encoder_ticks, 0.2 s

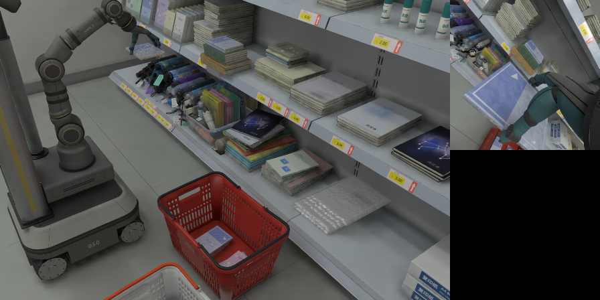R joints 10 -10 6 72 0 80 -4, 414 -11 783, 2 -7 -100, 100 -1 2, 81, tips 14 -18 99, 18 95 101, 4 95 102. Torso joints 9. Base. Camera -243 -1502 1378, 48 68 -56, 82 -58 0
2165,1930,2117,2871,2047,2954,1997,81,14,-18,99,18,95,101,4,95,102,9,0,0,2048

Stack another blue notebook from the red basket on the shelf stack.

2165,1931,2117,2869,2047,2954,1998,81,14,0,104,17,79,105,4,86,104,9,9,1,2048
